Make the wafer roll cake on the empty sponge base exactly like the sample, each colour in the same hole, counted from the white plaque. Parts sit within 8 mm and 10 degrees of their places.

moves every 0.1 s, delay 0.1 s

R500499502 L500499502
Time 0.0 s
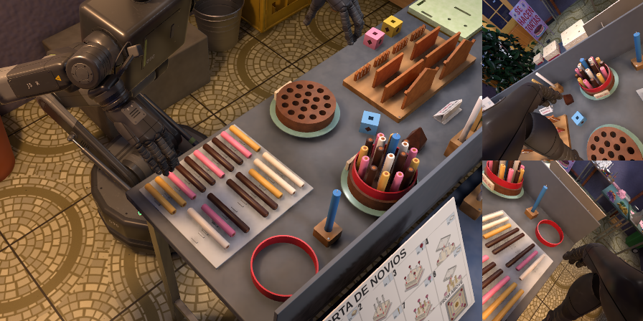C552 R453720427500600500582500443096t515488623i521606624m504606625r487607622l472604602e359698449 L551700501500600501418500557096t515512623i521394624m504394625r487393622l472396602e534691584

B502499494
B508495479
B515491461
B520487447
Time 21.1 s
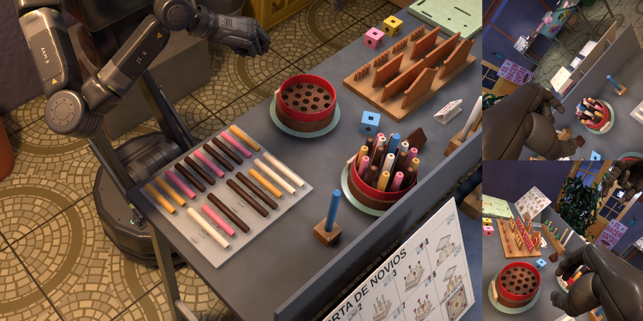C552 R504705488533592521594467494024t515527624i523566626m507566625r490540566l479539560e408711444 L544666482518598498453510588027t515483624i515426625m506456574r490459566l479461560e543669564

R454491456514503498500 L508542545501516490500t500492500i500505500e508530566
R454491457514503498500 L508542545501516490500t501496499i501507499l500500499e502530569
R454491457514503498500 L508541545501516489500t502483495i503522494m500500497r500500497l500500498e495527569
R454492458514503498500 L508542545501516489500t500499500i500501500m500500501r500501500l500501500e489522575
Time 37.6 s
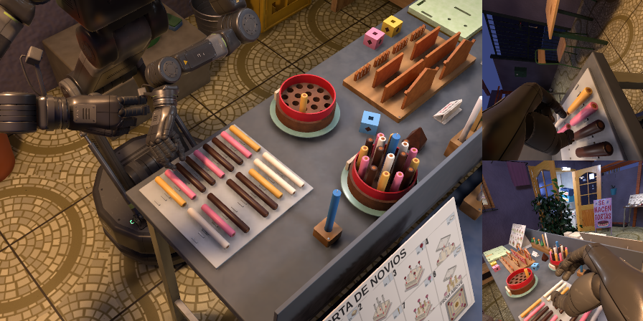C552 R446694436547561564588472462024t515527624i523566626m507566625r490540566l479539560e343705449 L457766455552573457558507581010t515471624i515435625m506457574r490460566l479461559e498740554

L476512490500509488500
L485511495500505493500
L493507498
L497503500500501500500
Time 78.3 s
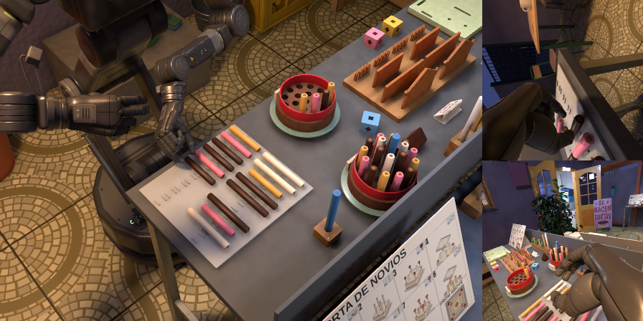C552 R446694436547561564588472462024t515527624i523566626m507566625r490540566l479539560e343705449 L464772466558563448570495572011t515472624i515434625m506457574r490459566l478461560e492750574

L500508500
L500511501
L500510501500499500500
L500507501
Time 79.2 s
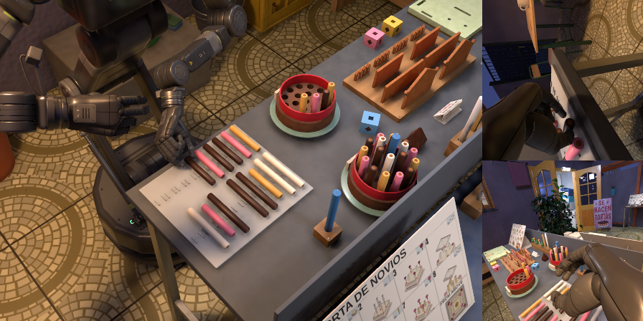C552 R446694436547561564588472462024t515527624i523566626m507566625r490540566l479539560e343705449 L463777466558563449569495572012t515472624i515434625m506457574r490459566l478461560e490751575

Li500503500
Li500504500
hold
Li500504500
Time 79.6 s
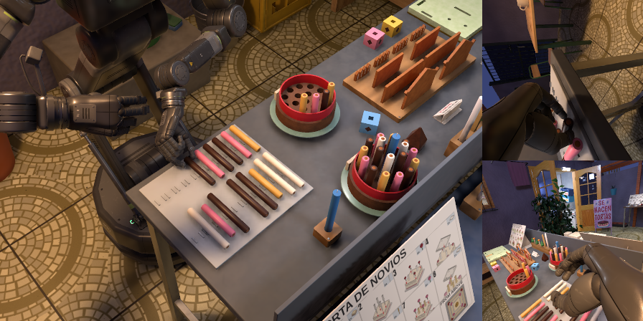C552 R446694436547561564588472462024t515527624i523566626m507566625r490540566l479539560e343705449 L464777466558563449569494572010t515472624i516437625m506457574r490459566l478461560e490751575

Li500504500
Li500504500
Li500504500
Lt500496499i500502499l501500499
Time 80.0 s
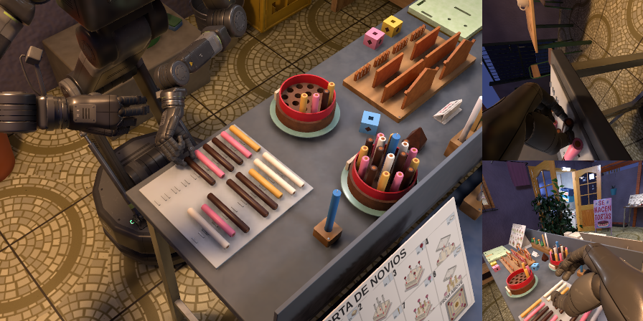C552 R446694436547561564588472462024t515527624i523566626m507566625r490540566l479539560e343705449 L464777466558563449569494572008t515472624i516441625m506457574r490459566l478461560e490751575

Lt501490498i501506498m500500498r500500498l501499498
L501498501t501486496i501509496m500500497r500500497l501500497
L501491501t501488497i502510496
L502483501499500501500t501489497i502511496m500500497r500500497l501500497
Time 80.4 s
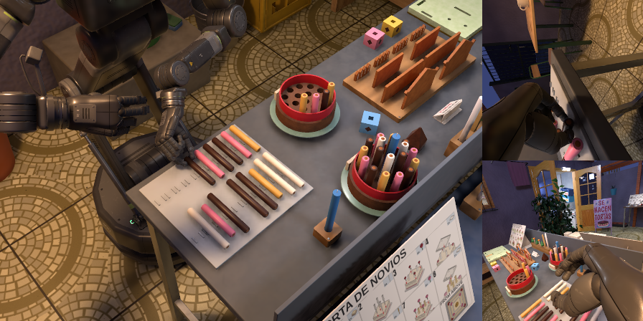C552 R446694436547561564588472462024t515527624i523566626m507566625r490540566l479539560e343705449 L464777466558563449569495572006t515470624i516442625m506456574r490459565l479461559e490751575

L505479503498497503500m500500497r500500497
L510478505497494506500m500500497l501500498
L516477508495489510500m500500497r500499497l500500498
L522475510493485514500
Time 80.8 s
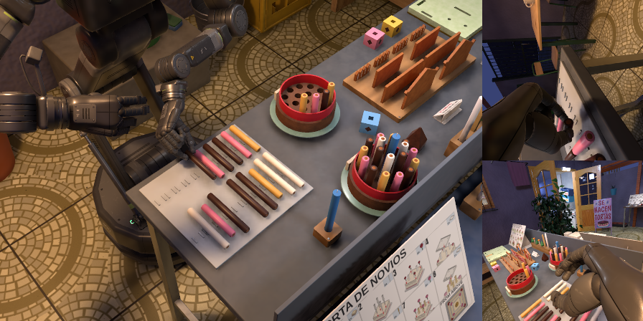C552 R446694436547561564588472462024t515527624i523566626m507566625r490540566l479539560e343705449 L465770467558564449567499574004t515469624i516444625m506456569r490459561l479461555e491751576

L525474513492482517500i501509497m500500497r500499497l500500498
L528473513491480518500
L529473513490479519500m500500497r500499498l500499498
L529474514490479519500
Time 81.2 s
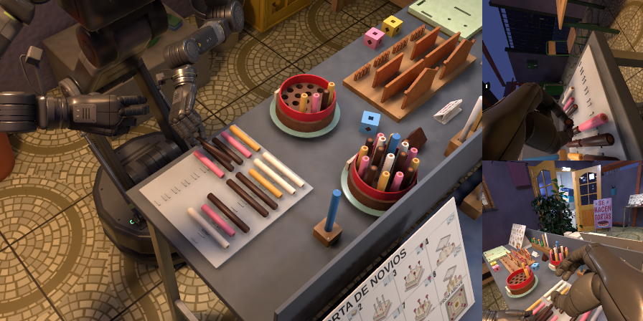C552 R446694436547561564588472462024t515527624i523566626m507566625r490540566l479539560e343705449 L474761471554571455547519586004t515469624i516444625m506456566r490459558l479461553e488752582

L529474514490479519500m500500497r500499498e492502512
L529475514490479519500e498501508
L530476513490478519500m500499498l500499499e504499505
L530477514490478519500e501500503
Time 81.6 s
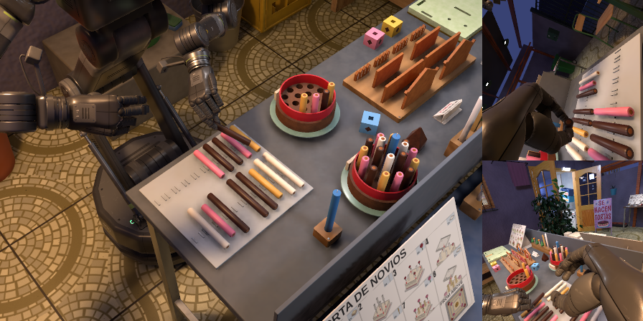C552 R446694436547561564588472462024t515527624i523566626m507566625r490540566l479539560e343705449 L484751476546579459515539591004t515469624i516444625m506456563r490458556l478460552e485753587

L529477514490479519500e505499501
L528477514490479519500e500500499
L529478514490479520500e498501497
L529478514490479520500e500500495
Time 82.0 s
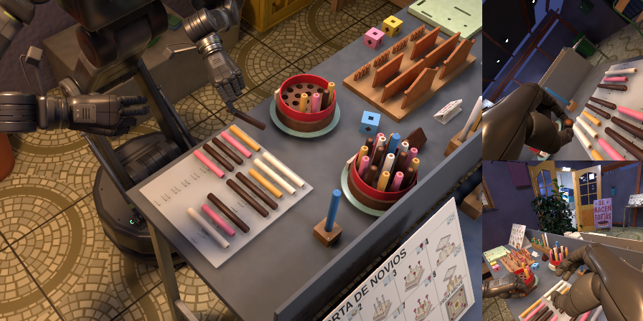C552 R446694436547561564588472462024t515527624i523566626m507566625r490540566l479539560e343706449 L494744481537584460483548586004t515469624i516444625m506455562r490457556l478459551e486753589

L529479514490479520500e504499494
L529479514490479519500e508497492
L530481515490479519500e508497490
L530482515490479519500e513496490
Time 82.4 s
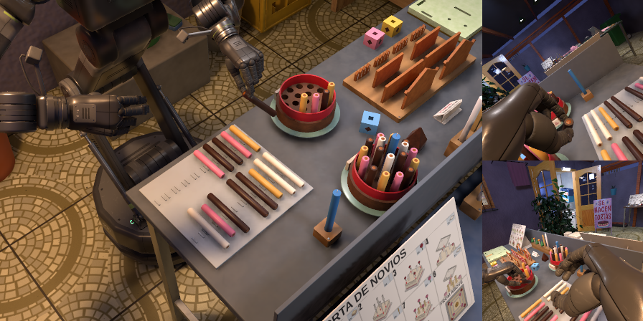C552 R446694436547561564588472462024t515527624i523566626m507566625r490540566l479539560e343705449 L505735486524587457443549567004t515469624i516444625m506455562r490457556l478459551e487753587

L529482515491479519500e518494490
L529481515491479519500e514494487
L529482516490479520500e509495485
L529484516490479520500e510495485
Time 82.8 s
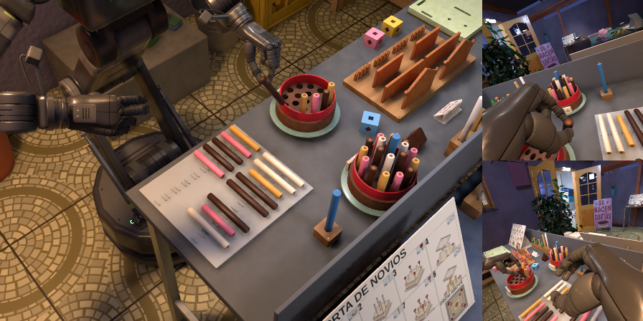C552 R446694436547561564588472462024t515527624i523566626m507566625r490540566l479539560e343705449 L516728492514586451417537541004t515469624i516444625m506455562r490457556l478459551e493751583

L529485515491480519500e513494486
L529485515491480518500e517491487
L526487514492482517500e513492486
L522489512493484515500e513493489
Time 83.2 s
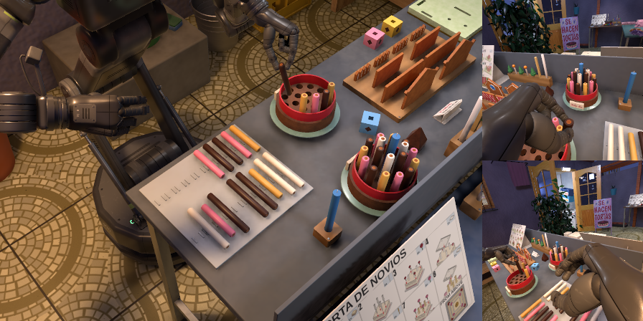C552 R446694436547561564588472462024t515527624i523566626m507566625r490540566l479539560e343705449 L527722497506582443402517513004t515469624i516444625m506455562r490457556l478459551e497749578

L516492509495488511500e511494493
L512494507496492507500e511494498
Le507497500
L503498502
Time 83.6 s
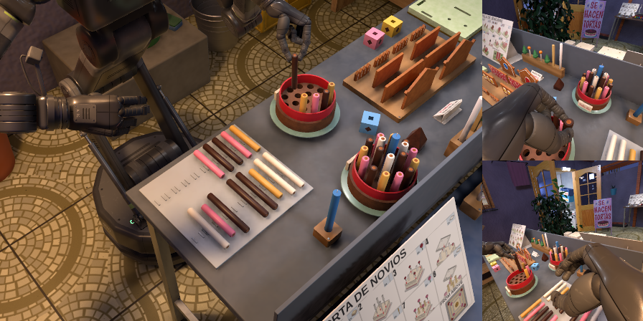C552 R447694436547561564588472462024t515527624i523566626m507566625r490540566l479539560e342705449 L533719500504578438400502496004t515469624i516444625m506455562r490457556l478459551e501746575

hold
hold
hold
Ll501501502
hold
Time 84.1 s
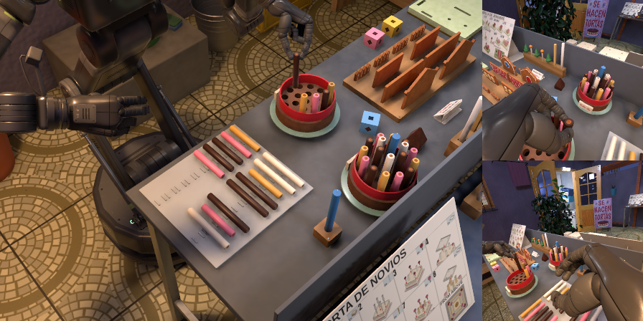C552 R446694436547561564588472462024t515527624i523566626m507566625r490540566l479539560e343706449 L534719500504578437400500494004t515469624i516444625m506455562r490457556l478459551e502746575

hold
Ll501501501
hold
Ll501501501
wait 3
L502507502500500502500
L503515502499500503500
L504527503499500504500
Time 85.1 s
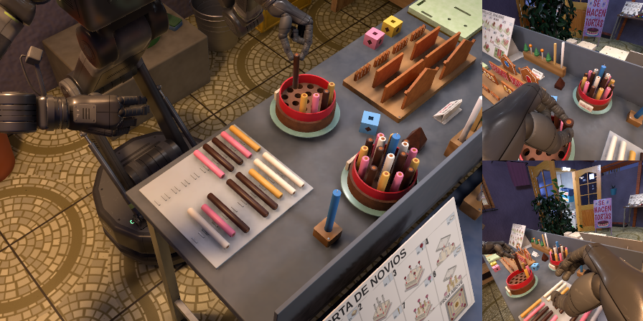C552 R446694436547561564588472462024t515527624i523566626m507566625r490540566l479539560e343706449 L534719500503578437400500494004t515469624i516444625m506455562r490457556l479461553e502746576

L504534503499500504500
L503536503
L501534501
L499527500e487505520
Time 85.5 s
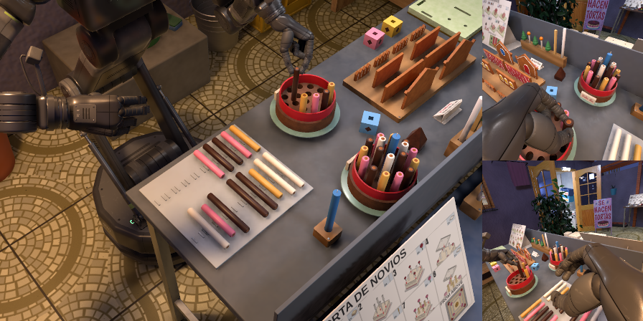C552 R447694436547561564588472462024t515527624i523566626m507566625r490540566l479539560e343706449 L535733501499577436400495495004t515469624i516444625m506455562r490457556l479461553e496750583

L499521500
L500515500
L500513500
L500511501
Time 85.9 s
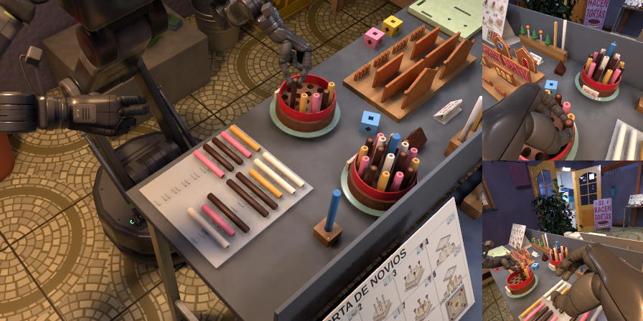C552 R446694436547561564588472462024t515527624i523566626m507566625r490540566l479539560e342705449 L535741501499577436400495495004t515469624i516444625m506455562r490457556l479461553e491752589

L501510501
L501511501
L501514501
L500516501
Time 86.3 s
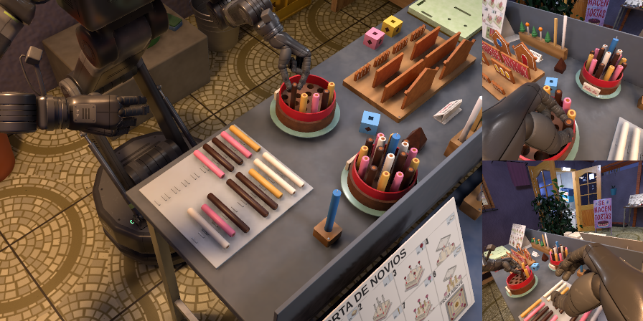C552 R446694436547561564588472462024t515527624i523566626m507566625r490540566l479539560e342705449 L535744501499577436400495495004t515469624i516444625m506455562r490457556l479461553e489752592

L501514501
L501509501
hold
hold
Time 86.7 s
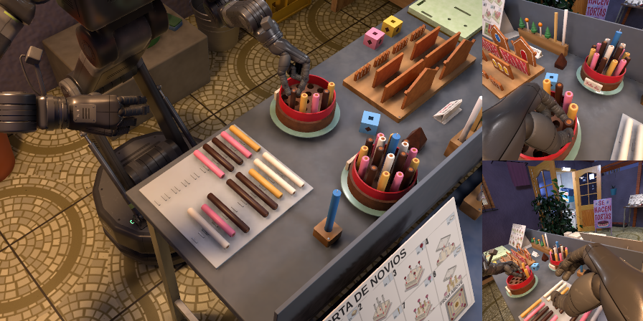C552 R446694436547561564588472462024t515527624i523566626m507566625r490540566l479539560e343705449 L535750501499577436400495495004t515469624i516444625m506455562r490457556l479461553e487753594

hold
L501499500t501495499i501505499
L501498500t499500500i500501500
Lt500501500i500499500
Lt500502500i500499500
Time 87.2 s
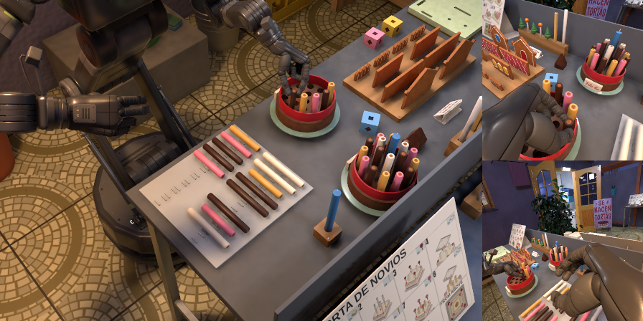C552 R446694436547561564588472462024t515527624i523566626m507566625r490540566l479539560e342705449 L535750501499577436400495494006t515470624i516443625m506455562r490457556l479461553e487753594

Lt501502500i500498500
L500498501t500502500i499497500
L500491501
L500483501i500497500m500500501r500500501l500500501
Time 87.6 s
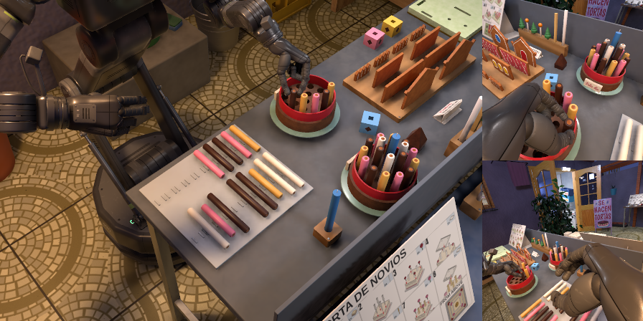C552 R446694436547561564588472462024t515527624i523566626m507566625r490540566l479539560e342705449 L535749501499577436400495494009t515472624i516440625m506455562r490457556l479461553e487753594

L500481499501503497500i500496500m500501505r500500503l500500502
L499485497502506494500t500499500i500496500m500501504r500501503l500499504
L497491493504511489500m500501507r500502506l500500504e516495507
L495495491505515486500i499498500r500501504l500500503
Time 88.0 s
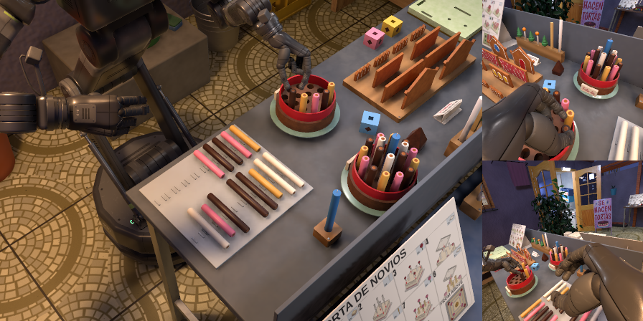C552 R446694436547561564588472462024t515527624i523566626m507566625r490540566l479539560e342705449 L534744500500578437400498498011t515472624i516437625m506456566r490458558l479461555e490752592

L494499489506518482500r500500504l501501502
L494501488506520480500m500499503r500500503l500500502
L493503488507521479500m500500502
L493504488507521479500m500500502l500500501
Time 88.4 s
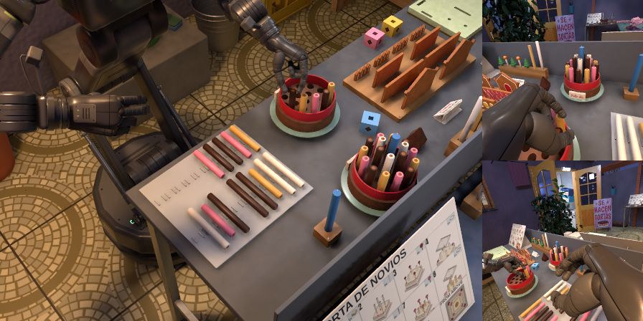C552 R446694436547561564588472462024t515527624i523566626m507566625r490540566l479539560e343705449 L532743496506582443406523524011t515472624i515434625m507456571r490459564l479461559e496750597

L493506488507522479500m500500502r500500502
L493506488506522479500
L492507488506522479500e522485512
L492508488506521479500e522485509
